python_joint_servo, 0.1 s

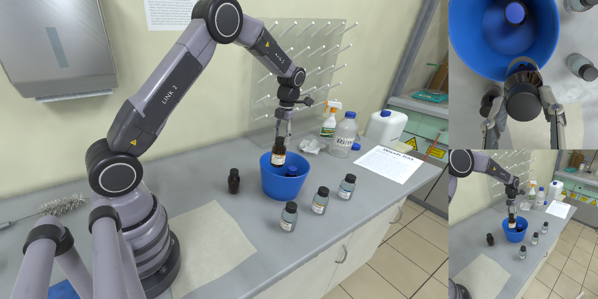R joints -4 40 85 0 56 -3, 498 38 263, -1 0 -100, 12 -99 0, 33. Camera 24 -421 591, 42 75 -51, 87 -49 0
arm.servo_j([-0.076, 0.693, 1.485, -0.001, 0.973, -0.045])
arm.gripper.move(0.033)

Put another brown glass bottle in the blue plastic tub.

arm.servo_j([-0.090, 0.770, 1.360, 0.006, 1.012, -0.055])
arm.gripper.move(0.000)
